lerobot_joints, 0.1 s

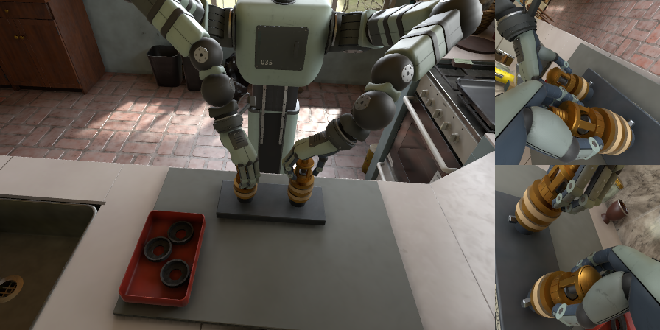R joints 132 26 45 115 29 4 -39, 500 -69 109, 0 -1 -100, 82 58 -1, 41, tips 12 15 105, 18 68 105, 3 67 105, -11 63 103. L joints 120 30 57 91 32 -41 -103, 501 65 136, 0 0 -100, 6 100 0, 40, tips 13 -16 105, 18 -69 105, 3 -69 106, -11 -62 102. Torso joints 781. Base. Camera 994 -29 610, -73 -5 -69, -8 100 1
{"right_j1.pos": 131.8, "right_j2.pos": 25.7, "right_j3.pos": 44.7, "right_j4.pos": 114.7, "right_j5.pos": 29.2, "right_j6.pos": 4.1, "right_j7.pos": -39.1, "right_grip.pos": 50, "right_thumb_x.pos": 11.9, "right_thumb_y.pos": 14.7, "right_thumb_z.pos": 104.6, "right_index_x.pos": 17.7, "right_index_y.pos": 68.5, "right_index_z.pos": 105.3, "right_middle_x.pos": 2.9, "right_middle_y.pos": 67.4, "right_middle_z.pos": 104.9, "right_ring_x.pos": -10.7, "right_ring_y.pos": 62.6, "right_ring_z.pos": 102.5, "left_j1.pos": 119.9, "left_j2.pos": 29.7, "left_j3.pos": 57.2, "left_j4.pos": 90.8, "left_j5.pos": 32.2, "left_j6.pos": -41.4, "left_j7.pos": -102.7, "left_grip.pos": 50, "left_thumb_x.pos": 13.5, "left_thumb_y.pos": -16.1, "left_thumb_z.pos": 104.5, "left_index_x.pos": 17.6, "left_index_y.pos": -69.2, "left_index_z.pos": 105.4, "left_middle_x.pos": 3.0, "left_middle_y.pos": -68.7, "left_middle_z.pos": 105.9, "left_ring_x.pos": -10.5, "left_ring_y.pos": -62.1, "left_ring_z.pos": 102.1, "t1.pos": 781.1, "forward.pos": 0.0, "left.pos": 0.0, "turn_left.pos": 0.0}

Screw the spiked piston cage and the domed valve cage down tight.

{"right_j1.pos": 128.8, "right_j2.pos": 29.2, "right_j3.pos": 41.6, "right_j4.pos": 106.0, "right_j5.pos": 16.7, "right_j6.pos": -16.1, "right_j7.pos": -70.2, "right_grip.pos": 55, "right_thumb_x.pos": 12.0, "right_thumb_y.pos": 12.5, "right_thumb_z.pos": 104.6, "right_index_x.pos": 17.7, "right_index_y.pos": 70.2, "right_index_z.pos": 105.3, "right_middle_x.pos": 3.0, "right_middle_y.pos": 68.9, "right_middle_z.pos": 104.9, "right_ring_x.pos": -10.7, "right_ring_y.pos": 64.9, "right_ring_z.pos": 102.5, "left_j1.pos": 120.9, "left_j2.pos": 35.9, "left_j3.pos": 62.2, "left_j4.pos": 104.5, "left_j5.pos": 36.6, "left_j6.pos": -16.6, "left_j7.pos": -76.6, "left_grip.pos": 55, "left_thumb_x.pos": 14.2, "left_thumb_y.pos": -13.5, "left_thumb_z.pos": 104.5, "left_index_x.pos": 17.5, "left_index_y.pos": -70.9, "left_index_z.pos": 105.4, "left_middle_x.pos": 2.9, "left_middle_y.pos": -70.4, "left_middle_z.pos": 105.8, "left_ring_x.pos": -10.5, "left_ring_y.pos": -64.4, "left_ring_z.pos": 102.0, "t1.pos": 781.1, "forward.pos": 0.0, "left.pos": 0.0, "turn_left.pos": 0.0}
